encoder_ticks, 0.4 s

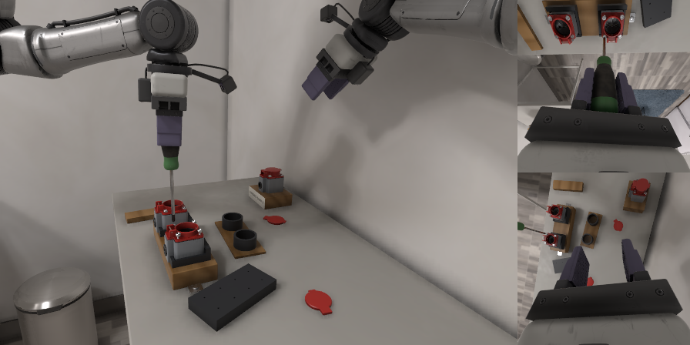R joints -19 37 -16 132 50 -62 -34, 294 -176 346, 29 60 -74, 91 -42 1, 50. L joints 0 24 -76 125 7 -104 22, 113 47 259, -3 3 -100, -84 -55 1, 29. Torso joints 692. Base. Camera -353 -271 372, 91 30 -30, 33 -94 4
1829,2473,1868,3548,2614,1338,1661,50,2051,2321,1184,3474,2132,864,2295,29,692,0,0,2048

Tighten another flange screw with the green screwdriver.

1829,2473,1868,3548,2613,1338,1661,50,1862,2255,1385,3478,2019,878,2701,0,692,0,0,2048
